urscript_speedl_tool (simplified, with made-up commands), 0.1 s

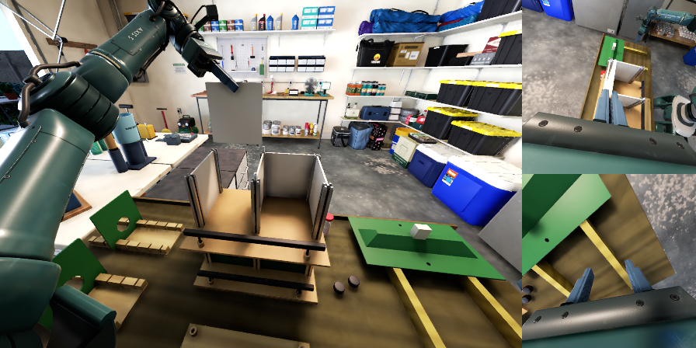R 625 414 192, 0 100 0, 86 0 -51, 57. L -71 34 509, 73 67 -9, -12 0 -99, 3. Base. Head 19 31. Camera 570, 0 51 86, 100 0 0

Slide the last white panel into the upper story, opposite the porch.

right: speedl(in_tool([0.000, 0.000, 0.000, 0.00, 0.00, 0.00]), a=5)
right: rq_move(123)
left: speedl(in_tool([-0.035, 0.001, 0.028, -0.03, 0.04, 0.04]), a=5)
left: rq_move(255)
set_base([0.000, 0.000, 0.00])
set_head([0.00, 0.00])
